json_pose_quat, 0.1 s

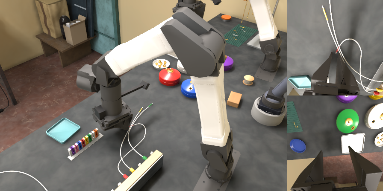R 399 -291 119, -9 5 -100, 4 100 4, 75. L 370 304 15, 1 3 -100, -93 36 0, 17. Camera 14 746 625, 41 -64 -65, -84 -54 0
{"right": {"position": [0.399, -0.291, 0.119], "rotation": [0.043, -0.017, -0.999, -0.022], "gripper": 0.075}, "left": {"position": [0.370, 0.304, 0.015], "rotation": [0.015, -0.566, 0.824, 0.010], "gripper": 0.017}}

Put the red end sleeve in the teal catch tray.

{"left": {"position": [0.368, 0.297, 0.015], "rotation": [0.016, -0.567, 0.824, 0.009]}}
